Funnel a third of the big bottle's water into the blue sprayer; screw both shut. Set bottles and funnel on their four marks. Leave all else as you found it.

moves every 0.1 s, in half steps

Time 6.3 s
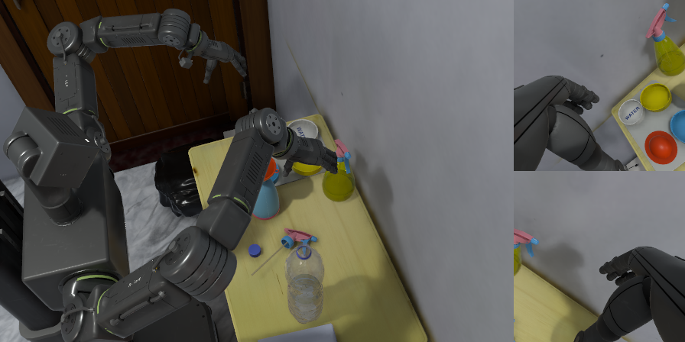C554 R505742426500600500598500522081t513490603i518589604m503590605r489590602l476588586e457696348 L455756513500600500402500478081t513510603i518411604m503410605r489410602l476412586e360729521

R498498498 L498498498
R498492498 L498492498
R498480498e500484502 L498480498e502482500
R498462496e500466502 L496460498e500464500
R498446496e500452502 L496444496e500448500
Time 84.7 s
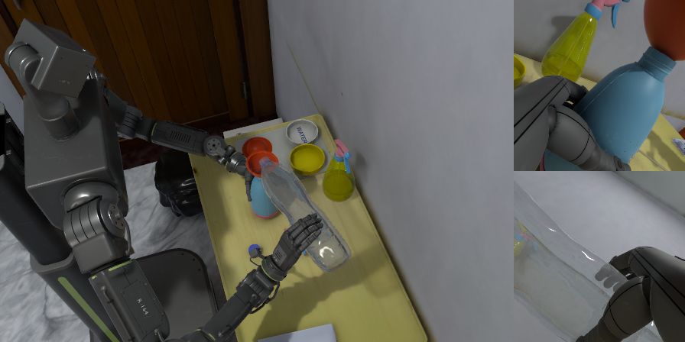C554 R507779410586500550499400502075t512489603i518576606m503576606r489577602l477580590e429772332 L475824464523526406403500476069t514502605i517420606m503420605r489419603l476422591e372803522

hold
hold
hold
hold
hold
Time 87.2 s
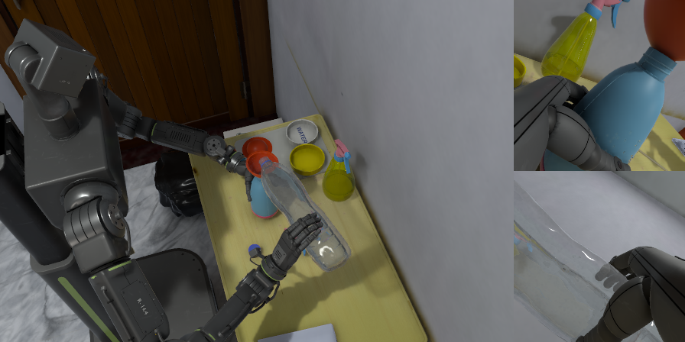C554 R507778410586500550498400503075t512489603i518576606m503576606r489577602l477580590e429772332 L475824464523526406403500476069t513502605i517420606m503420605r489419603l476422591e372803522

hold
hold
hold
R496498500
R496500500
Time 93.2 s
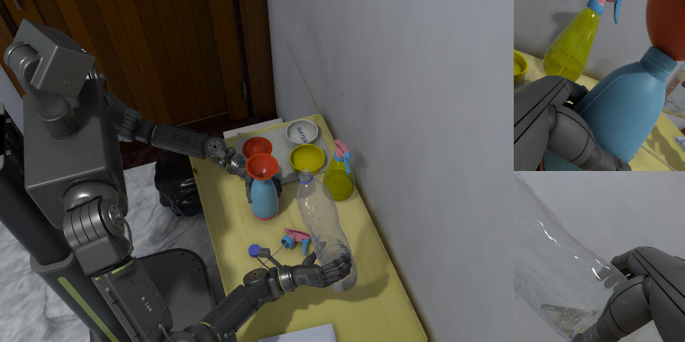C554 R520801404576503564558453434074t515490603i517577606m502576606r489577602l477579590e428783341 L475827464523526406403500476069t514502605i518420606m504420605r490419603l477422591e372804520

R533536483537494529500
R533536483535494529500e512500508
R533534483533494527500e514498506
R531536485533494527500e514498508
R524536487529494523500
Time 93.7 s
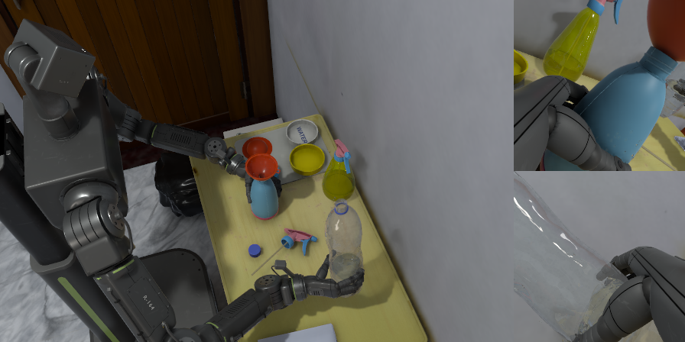C554 R527810400573500569568485428074t514490603i517578606m502577606r489577602l477580590e430784343 L475827464523526406403500476070t514502605i518420606m504420605r490419603l477422591e372804520

R520536491523494519500
R514532492516496513500
R508528494510498510500
R502520496
R500514500
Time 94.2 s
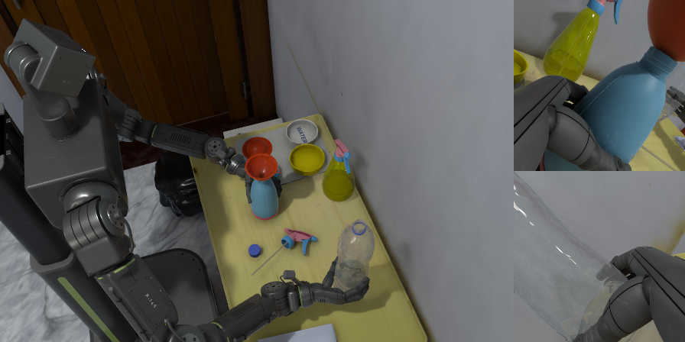C554 R530817398571499571571498429074t513491603i517578606m502577606r489577602l477580590e431785345 L475827464523526406403500476070t514502605i518420606m504420605r490419603l477422591e372804520

R498510502
R498504502
R498500500
hold
L498500500
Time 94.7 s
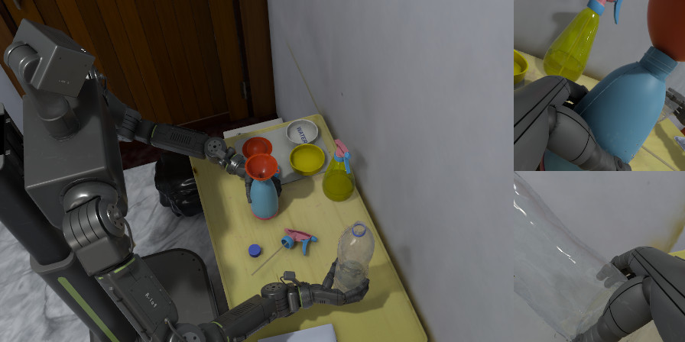C554 R530818398571499570570498429074t513491603i517578606m502577606r489577602l477580590e431786346 L475827464523526406403500476070t514502605i518420606m504420605r490419603l477422591e372804520

hold
hold
hold
hold
R498496500502500500500
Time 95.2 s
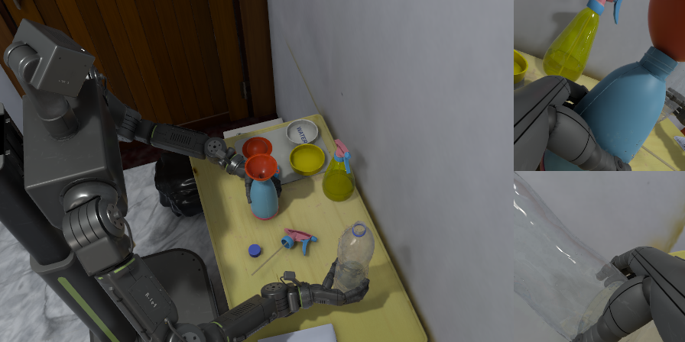C554 R530818398571499570570498429074t514491603i517578606m502577606r489577602l477580590e431786346 L475827464523526406403500476070t514502605i518420606m504420605r490419603l477422591e372804520

hold
hold
R498496502
R498498502498500500500t500527504i500489501m501487499 Lr500502500
Rt500511503i500495501m500495500r500499500l500499500 Lt499480501i499507501m500506500r500499500l500498499
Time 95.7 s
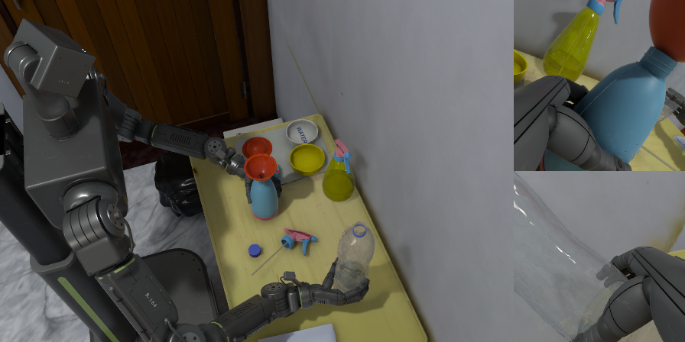C554 R530818398571499570570499429075t514490603i517578606m503577606r489578602l477580590e431786346 L475827464523526406403500476070t514502605i518420606m504420605r490418603l477422591e372804520

Rt500499500i500500501m500501500r500501500l500501500 Lt499499500i500494498m500494499r500491498l499491495
Rt500500499i500501500r500501500 Lt499514495i500485494m500485496r500489497l499484491
Rt500501500m500501500r500502500l500502499 Lt499518494i500484494m500484496r500486495l500486492
Rt499502500i500501500m500502500r500503500l500503499 Lt499518492i500487494m500487496
Rt500499499i500504500m500505500r500505500l500503498 Lt500508496i500495498m500494498l500497497
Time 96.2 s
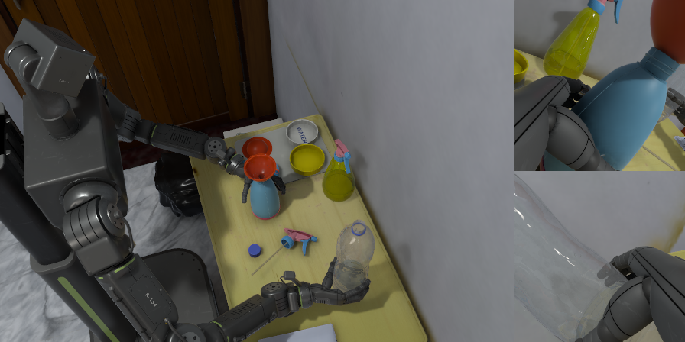C554 R530818399571499570570498429081t514486601i517582606m502580606r489580602l477582589e431786346 L475827464523526406403500476081t513519599i518402599m504402601r490403598l477406582e372804520

Rt501491494i501516494m500517496r500514497l499514491 Lm500499499
Rt499484488i501521489m501522491r501518494l499517488
Rt495483484i501520489r501519492 Lt501499500i500501500
Rt496487486i500510494m501510494l500508493 Lt500499500
Ri500502498l500503497
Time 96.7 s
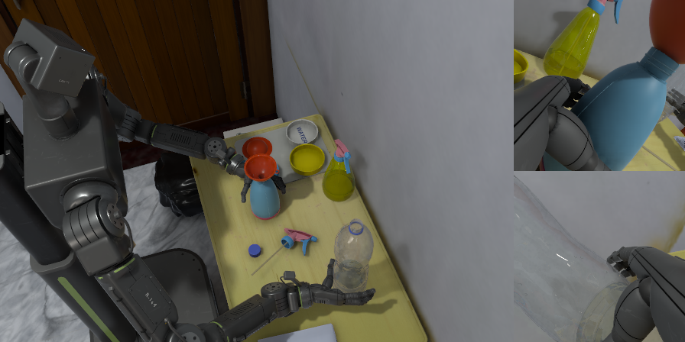C554 R530818399571499570570498429081t504481596i518605595m503603597r490603595l476599576e431786346 L475827464523526406403500476081t513518599i518403600m504402600r490402597l476405580e372804520

Rr500502498
Ri500499500r500501499
Rt514484486
R498500500t512490490 L498498502
R496500498498500498500t511494493 L498498504
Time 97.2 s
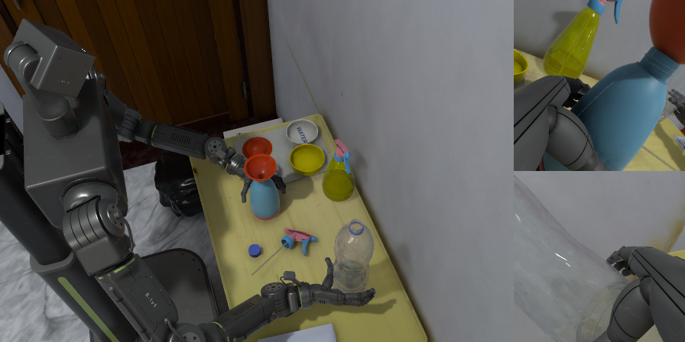C554 R530818398571499570570498429081t511469588i518603595m503603597r490604593l476600576e431786346 L475827465523526406403500476081t513518599i518403599m504402600r490402597l476405580e372804520

R488500490t510496494 L496494512
R479498481t507496495 L493488522
R465494467t500500501 L489478536
R453490456t497502503 L484470545
R446484450498498498500t495503504 L482458557
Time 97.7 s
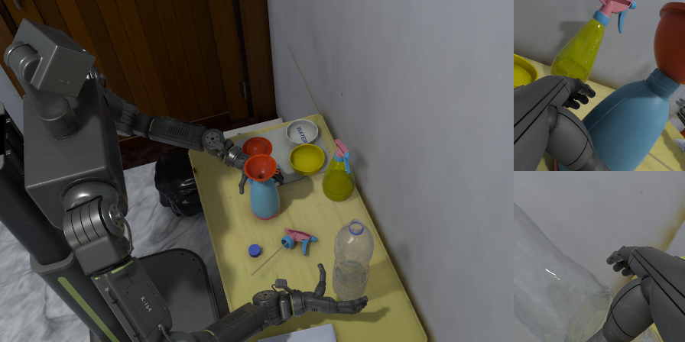C554 R524818392571500570570497429081t515469590i518603595m503603597r490604593l476600576e428783341 L474823471523526406403500476081t513518599i518403599m504402600r490402597l476405580e370802524

R442476452496496498500t497504504 L480446565
R439470468490490494500t499505504 L478436569498500500500
R434466488482484491500 L478428571496500498500
R433466516473474485500t500503502 L476420571
R435466538465466481500 L476414571494502498500
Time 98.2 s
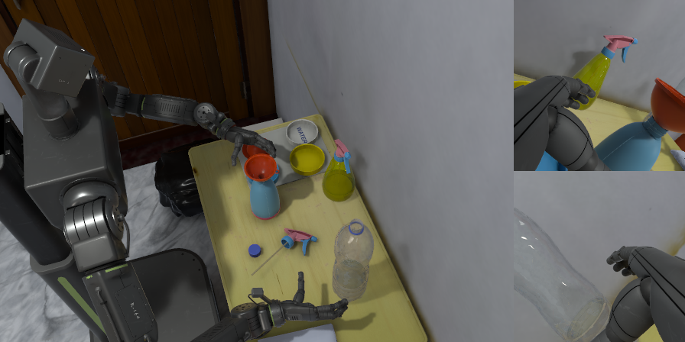C554 R510811389563505577577485438081t513475594i518603595m503603597r490604593l476600576e422773329 L469809486524525406403500476081t513518599i518403599m504402600r490402597l476405580e364795536

R440466554459460479500 L474410571494502498500
R442466562457458478500 L474410571492502498500
R446466566455458478500 L471408573492500498500
R450466568453456478500 L472408571492500498500
R454466570453456480500 L474412567
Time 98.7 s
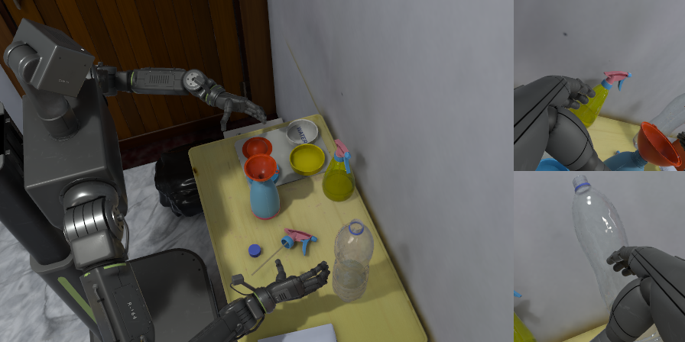C554 R498805403539526588587457474081t513475595i518603595m503603597r490604593l476600576e422765324 L464789502524520405403500476081t513518599i518403599m504402600r490402597l476405580e357785546

R455464572453456480500 L476420561494500498500e477456533
R459464573453456480500 L480438547e481464525
R461464575453454480500 L487456534e487476516
R465464577453454480500 L491476518498500500500
R467464577453454480500 L496488508
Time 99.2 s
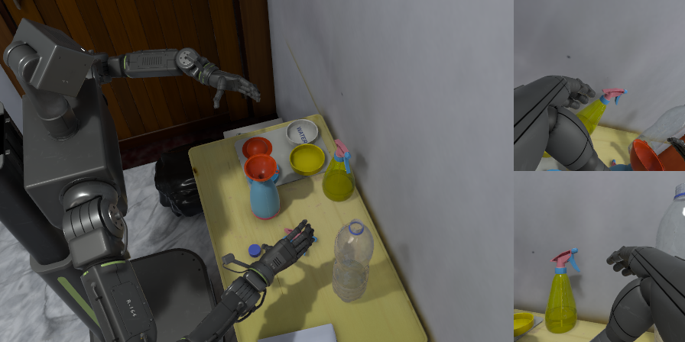C554 R489799420516553583581445520081t513475595i518603595m503603597r490604593l476600576e425759323 L461778511524518405403500476081t513518599i518403599m504402600r490402597l476405580e354778551

R469464577453454480500
R471464579451454480500e531518523
R473464579453456482500e535534533
R473464579455456482500
R475464577455456482500
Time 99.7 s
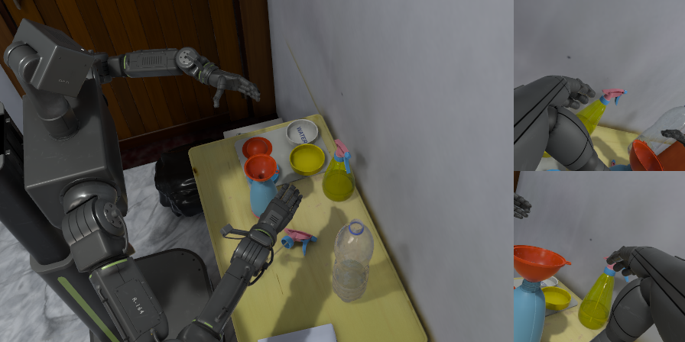C554 R483793436500578562560450563081t513475595i518603595m503603597r490604593l476600576e432762328 L461778511524517404403500476081t513518599i518403599m504402600r490402597l476405580e353778552

R475464579453456482500
R477464583451454482500
R477462583451454482500
R477464585451452482500
R477464583451452482500
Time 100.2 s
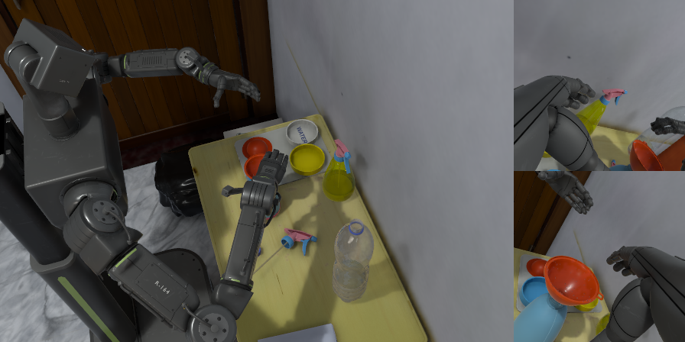C554 R479786453495596528527474593081t513475595i518603595m503603597r490604593l476600576e451766347 L461778511524517404403500476081t513518599i518403599m504402600r490402597l476405580e353778552

R477466579453454482500
R477468573459458485500e574452621
R482474557466468487500e557444596
R487480540476478491500e538450567
R493488520486488496500e521468537
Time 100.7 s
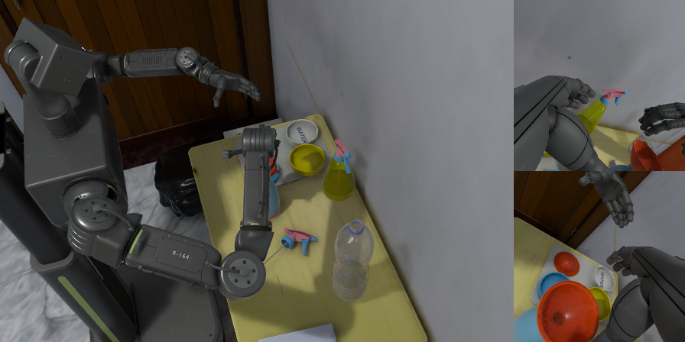C554 R475781466500600500500500600081t513475595i518603595m503603597r490604593l476600576e467756370 L461778511524517404403500476081t513518599i518403599m504402600r490402597l476405580e353777551

hold
hold
hold
hold
hold
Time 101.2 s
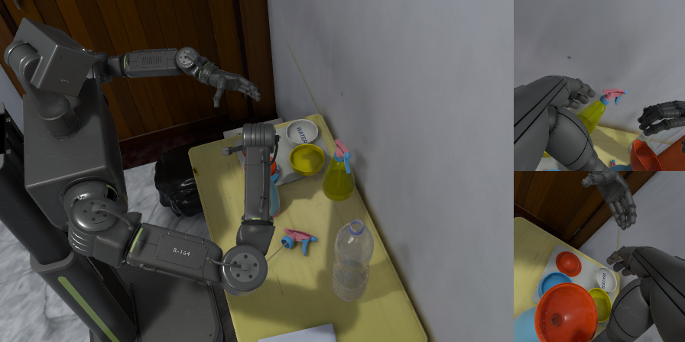C554 R475780466500600499499501600081t513475595i518603595m503603597r490604593l476600576e468754372 L461778511524517404403500476081t513518599i518403599m504402600r490402597l476405580e353777551

L498498496
R500502496
hold
hold
hold
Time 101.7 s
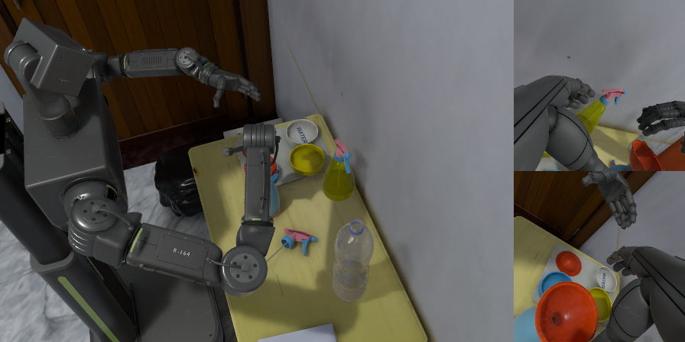C554 R476781466500600499499501600081t513475595i518603595m503603597r490604593l476600576e468755372 L461778511524517404403500476081t513518599i518403599m504402600r490402597l476405580e353777551

R498504498i500499501m500498501r500498501l500498502 Lt500500501m500501501r500501501l500503503
R500510498t500504503i500496503m500495503r500495504l500496504 Lt500494504i500506504m500507504r500506504l500508506
R500522498502500500500i500495503 Lt500490506i500510506m500511505r500511505l500511507
R500532498i500496503 Lt500489505i500512506m500512504r500512504l500509506
R500542496502498500500t500502502m500499501 Lt500488503i500513503m500511502r500512502l500507504
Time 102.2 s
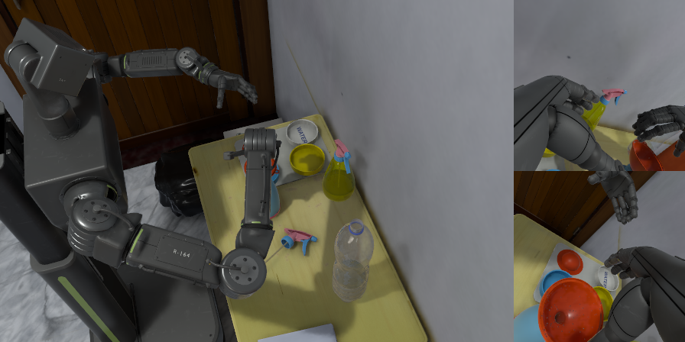C554 R476785466500600500499500600081t513479597i518599599m503598600r490599597l476596579e467756372 L461778511524517404403500476081t513509604i518413605m504414605r490413602l476415587e353777551

R500548496502498500500t500501500 Lt500489501i500510501m500511500r500511500
R500546498t500509503i500494502m500497501 Lt500488500i500511500m500511500r500511500l501505502
R498538498t500501500i500499500m500501500 Lt500489500i500510500m500511500r500511500l501508503
R498526498i500501500m500501500 Lt500489500i500511500m500512500r500512500l500508502
R498516498i500503499 Lt500490500i500511500m500511500r500511500l500509502
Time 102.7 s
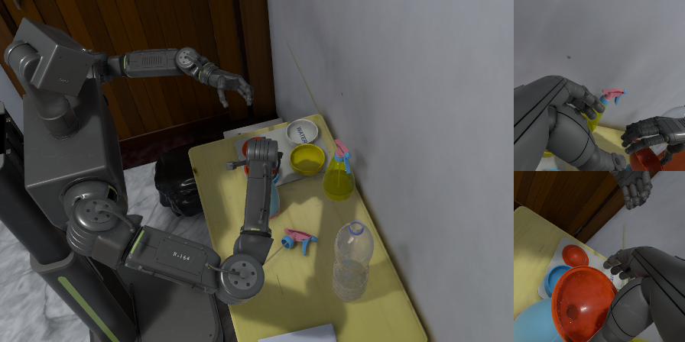C554 R476793466500600500498500600081t513482599i518598599m503599600r490599597l476596580e465761371 L461778511524517404403500476048t513492605i518431606m504431605r490431602l477426592e353777551

R498508498 Lt500492500i500504500m500505500r500505500l500506500
Lt500497500i500504500m500504500r500503500l500505500
Lt500497500l500504500
Lt500496499i500505499m500503499l500503500
Lt500499500i500501500m499500500
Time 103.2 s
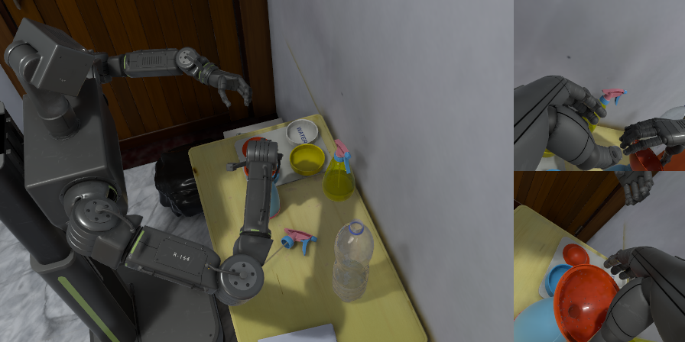C554 R476794466500600500498500600081t513481598i518598599m503599600r490599597l476596580e465762371 L461778511524517404403500476035t513484604i518437605m504437605r490435602l477433592e353777551

Rt500502501i500497502m500497502r500496502l500497502
Rt500504503i500495503m500495503r500494503l500495504 Lm500499500
Ri500495503m500494503r500494503
Ri500494503m500494503r500495503l500495503
Rt500505502i500495503m500495503r500495502l501494504
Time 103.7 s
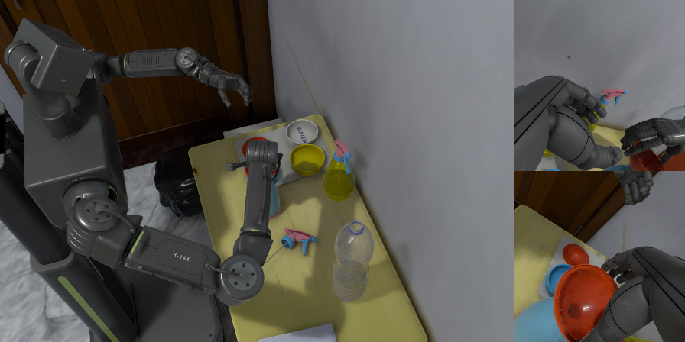C554 R476794466500600500498500600081t513485601i518592603m503592604r490592601l476590584e465762371 L461778511524517404403500476037t513485605i518436606m504436605r490436602l477434592e353777551

Rt500508503i500495503m500495502r500495502
Ri500496502m500495501r500495501
Rt500501500i500496501m500495500r500494500l500497502
Rt500499500i500501500m500495500l500497502
Rm500495500r500496500l500496502
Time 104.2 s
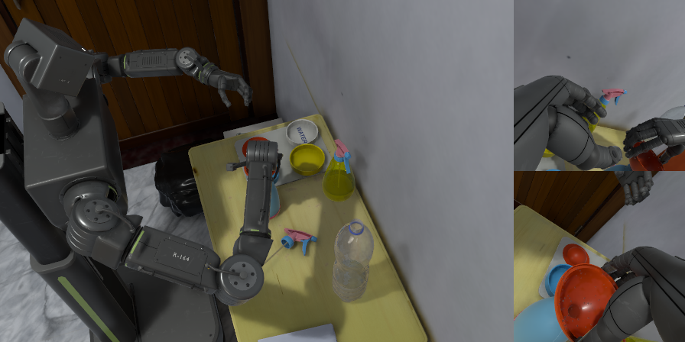C554 R476794466500600500498500600081t512487602i518588605m504585605r490584602l477585588e465761371 L461778511524517404403500476037t513485605i518436606m504436605r490436602l477434592e353777551

Rm500495500r500495500l500496502
Ri500501499m500495500r500495500
Ri500501500m500495500r500495500l500498501
Rm500495500r500495500l500497501
Ri500502499m500495500r500495500l500497501
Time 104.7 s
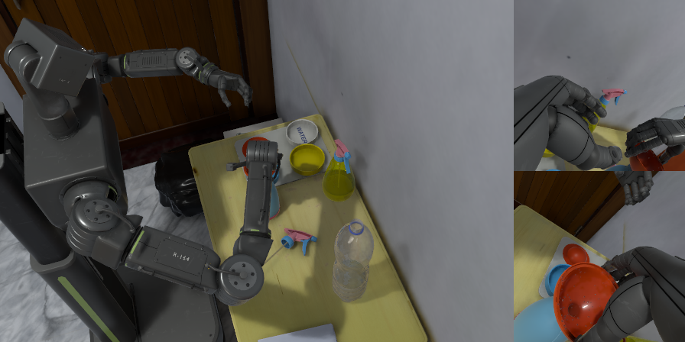C554 R476794466500600500498500600081t512486602i518590604m504577605r490577602l477580590e465761371 L461778511524517404403500476037t513485605i518436606m504436605r490436602l477434592e353777551

Rm500495500r500495500l500497501
Rm500495500r500495500l500495502
Rm500495500r500495500l500491502
Rt500507503i500499501m499500500r500505500l500502500
Rt500513504i500497501m500500499
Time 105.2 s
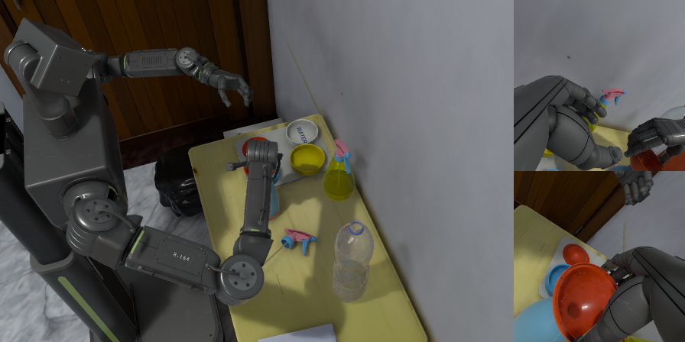C554 R476794466500600500498500600081t512486602i518591603m503574605r490574602l477575592e465761371 L461778511524517404403500476037t513485605i518436606m504436605r490436602l477434592e353777551

Rt500518505i500494502m500499500
Rt500514503m501495499
Rt500511503i500495502m500491500r499500500l500501500
Rr500499500
L500498498
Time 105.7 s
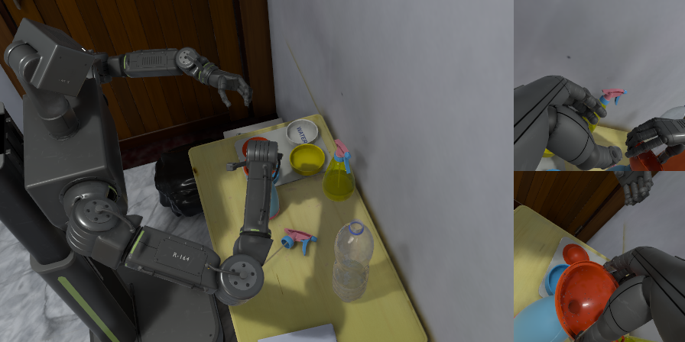C554 R476794466500600500498500600079t512490603i518588604m503574605r489577602l477578591e465761371 L461778511524517404403500476037t513485605i518436606m504436605r490436602l477434592e353777551

Rm501494499
hold
hold
R500494498
R498486498
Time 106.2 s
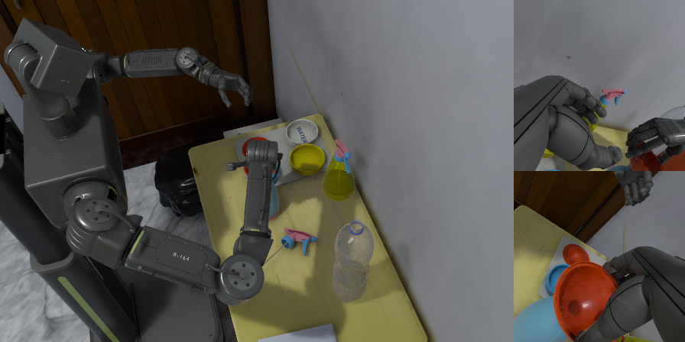C554 R476794466500600500498500600079t512489603i518588605m504574605r490577602l477578590e465761371 L461778511524517404403500476037t513485605i518436606m504436605r490436602l477434592e353777552

R498470498
R498456500502502500500
R498446500504504504500
R498444500508510508500
R500452500513518516500
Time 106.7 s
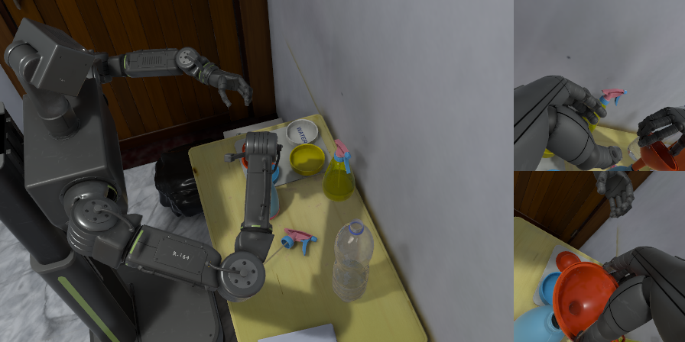C554 R476784466497600503502497600079t512490603i518588605m504575605r490577602l477578590e466758371 L461778511524517404403500476037t513485605i518436606m504436605r490436602l477434592e353777552

R500464500519528525500
R500474500527536535500
R498482500533542541500
R500484500534544545500
R500486500536546545500e469534459
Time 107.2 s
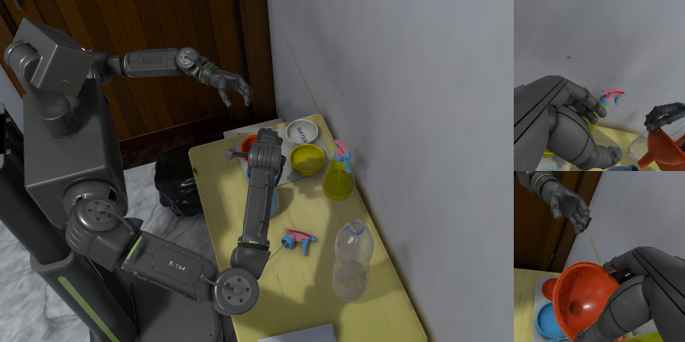C554 R475779468475593528533481593079t512490603i518588605m504575605r490577602l477578590e463763365 L461778511524517404403500476037t513485605i518436606m504436605r490436602l477434592e353777552

R500486498536546545500
R500488498538544545500t501511503i498496501m500494500
R500490496538544545500
R500490496538542545500
R500490496538542545500 L502496492498500498500
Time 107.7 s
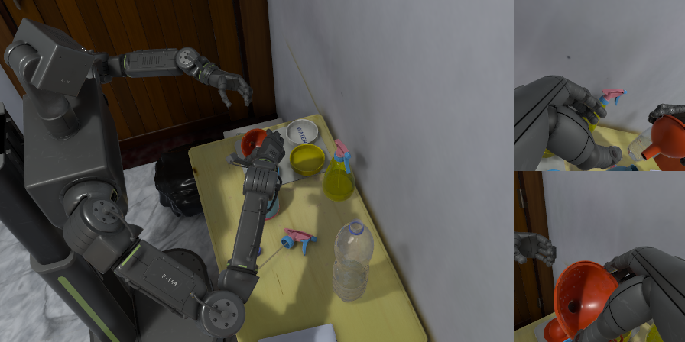C554 R475775469462568563568475569078t513490604i517588605m503575606r490577602l477578590e454771357 L461778511524517404403500476037t513485605i518436606m504436605r490436602l477434592e353777551

R500490496538540547500 L509492484498502494500
R502490494540540547500 L517484471496504490500
R502490494540540547500t499510502i500496501 L525478461494506488500
R502492494540538547500 L536470447493508484500
R502492494540536547500 L544464438491510480500
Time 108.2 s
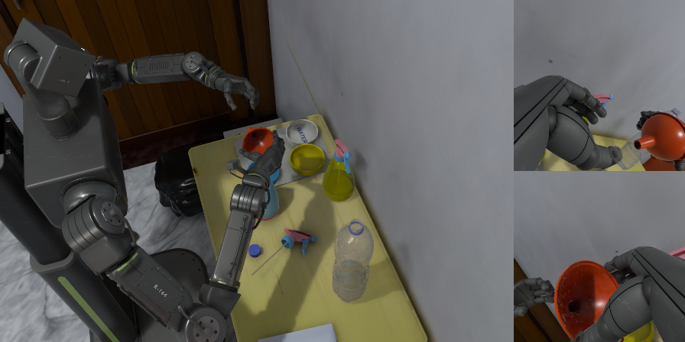C554 R476772469467532589591487539077t513491604i517587605m503575606r490577602l477578590e442783355 L466773503521511403402507479037t513485605i518436606m504436605r490436602l477434592e359782549

R502494492536534545500 L544464438491510480500
R502494492533530541500 L538470445493508484500
R500494494525524533500t498509502i501497501m501493499 L525476459494506488500
R500496496517516523500 L517484473496504492500
L509490484
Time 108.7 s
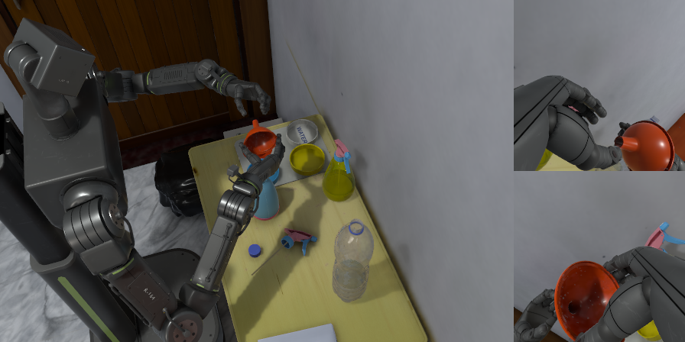C554 R477770468480506598598506520077t512491604i518587605m504575606r490577602l477578590e427797362 L473768493516505401403516485037t513485605i518436606m504436605r490436602l477434592e371789543

R500500498504504504500
R498498500 L500498496500500498500
hold
Rt501509503i499497501
hold
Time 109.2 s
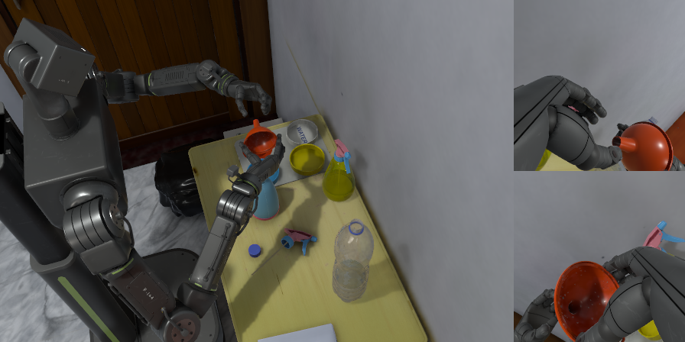C554 R477770468481505598598506519078t512490603i518587605m504575606r490577602l477578590e426799363 L473768493516504401403517485037t513485605i518436606m504436605r490436602l477434592e372790542

hold
L498500496498500500500
L498502490496498500500
L499504480492498500500
L501506470490498500500
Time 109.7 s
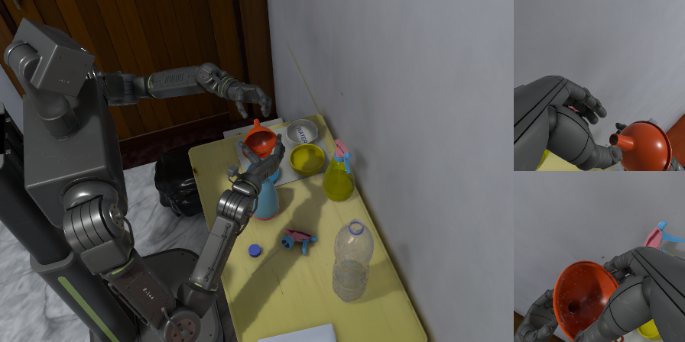C554 R477770468481505598598506519078t513490604i518587605m504575606r490577602l477578590e426799363 L473768491517501401403517483037t513485605i518436606m504436605r490436602l477434592e372791541

L503506462490498498500
L503506458490498498500
L503502460
L503500466
L503498476
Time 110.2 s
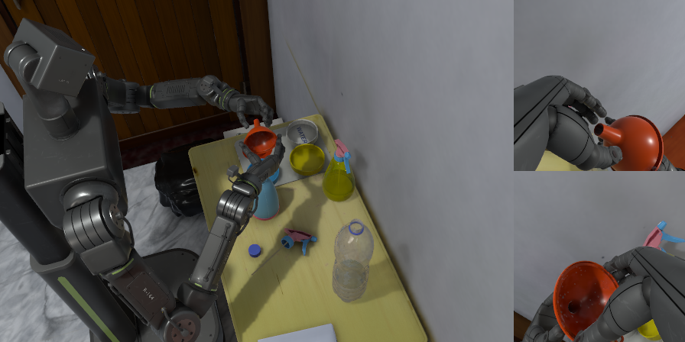C554 R477770468481505598598506519078t513490604i518587605m504575606r490577602l477578590e426799363 L474769483518496402403517481037t513485605i518436606m504436605r490436602l477434592e373794536

L501500482
hold
hold
L498498498
hold
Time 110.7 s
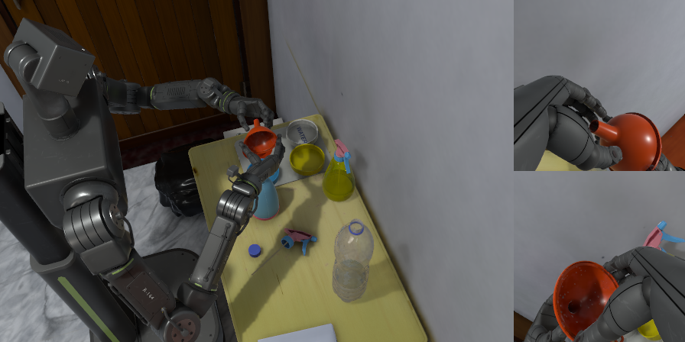C554 R477770468481505598598506519078t513490604i518587605m504575606r490577602l477578590e426799363 L475769481518496402403517482037t513485605i518436606m504436605r490436602l477434592e374795536

hold
Lt500494500i500506500m500504501r500505500l500505500
hold
Li500507500m500505500r500505500l500505500
Lt500495500i500507500m500506500r500505500l500505500
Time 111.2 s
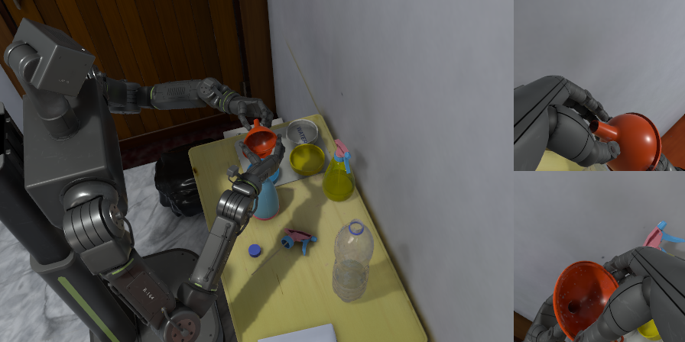C554 R477770468481505598598506519078t513490604i518587605m504575606r490577602l477578590e426799363 L475769481518496402403517482026t513480605i518443606m504441606r490441602l477439592e374795536

Lt500495500i500507500m500506500r500505500l500505500
Lt500495500i500507500m500506500r500506500l500505500
Lt500495500i500507500m500506500r500506500l500505500
Lt500495500i500507500m500506500r500506500l500505500
Lt500495499i500502499m500506499r500506500l500505500
